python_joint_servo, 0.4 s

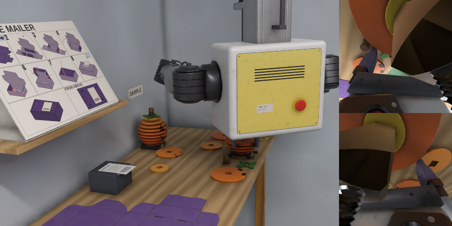R joints 73 31 -92 110 72 -84 -88, 449 -90 75, 0 0 -100, 21 98 0, 93. L joints 89 2 -114 118 78 -69 106, 303 -60 76, 0 0 -100, -20 -98 0, 81. Torso joints 310. Base. Camera -1103 532 592, 95 -19 -24, -21 -98 -5
right.servo_j([1.274, 0.548, -1.612, 1.918, 1.261, -1.473, -1.543])
right.gripper.move(0.093)
left.servo_j([1.560, 0.043, -1.992, 2.051, 1.356, -1.201, 1.846])
left.gripper.move(0.081)
torso.move(0.310)
base.move(0.000, 0.000, 0.000)

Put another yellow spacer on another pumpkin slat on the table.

right.servo_j([1.277, 0.586, -1.560, 1.886, 1.287, -1.501, -1.320])
right.gripper.move(0.064)
left.servo_j([1.615, 0.124, -1.974, 2.125, 1.392, -1.207, 1.728])
left.gripper.move(0.074)
